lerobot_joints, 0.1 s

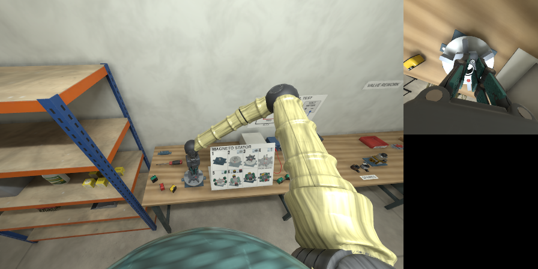R joints 100 26 46 108 88 50 76, 652 -71 87, 0 0 -100, 5 -100 0, 16. Torso joints 839. Base. Camera 133 -18 875, 73 -15 -66, -21 -98 0
{"j1.pos": 100.3, "j2.pos": 25.8, "j3.pos": 46.5, "j4.pos": 107.5, "j5.pos": 87.8, "j6.pos": 50.3, "j7.pos": 76.1, "grip.pos": 14, "t1.pos": 839.3, "forward.pos": 0.0, "left.pos": 0.0, "turn_left.pos": 0.0}

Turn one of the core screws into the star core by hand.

{"j1.pos": 99.7, "j2.pos": 26.1, "j3.pos": 46.5, "j4.pos": 107.0, "j5.pos": 87.3, "j6.pos": 50.3, "j7.pos": 51.2, "grip.pos": 14, "t1.pos": 844.6, "forward.pos": 0.0, "left.pos": 0.0, "turn_left.pos": 0.0}
